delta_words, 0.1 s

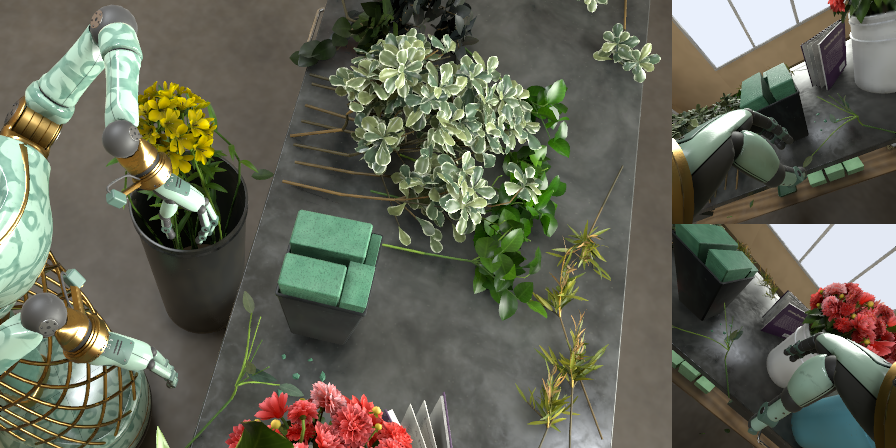R -202 1279 432, 0 100 0, 97 0 -22, 81, tips 13 -10 103, 18 89 104, 3 90 105. L -157 1337 680, -5 95 -32, -100 -5 1, 34, tips 13 -15 105, 20 -60 105, 5 -64 105. Camera 1590, 6 88 47, 100 -6 0

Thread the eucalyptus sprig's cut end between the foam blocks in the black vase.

R right 0 L right 10 down 16 near 18 tipnear 8 ccw 5 tipleft 2 close 9t500497500i500505500m500505500
